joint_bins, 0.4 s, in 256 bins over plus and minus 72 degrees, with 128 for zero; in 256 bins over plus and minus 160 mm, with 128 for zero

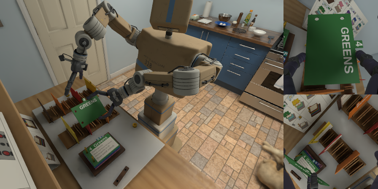R joints 134 0 -129 69 -66 31 -66, 543 -166 301, 38 -9 -92, -70 -68 -22, 126, tips 0 -92 134, 0 92 135. L joints 109 8 -112 106 -36 -46 -72, 522 -32 229, 78 -45 -44, -1 -71 70, 98, tips 0 58 146, 0 -57 146. Torso joints 550. Base. Camera 743 479 786, -55 -50 -67, -70 72 4

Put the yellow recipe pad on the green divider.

113 125 130 120 136 106 95 255 128 128 128 128 128 128 136 129 114 119 115 153 110 168 128 128 128 128 128 128 127 128 128 128
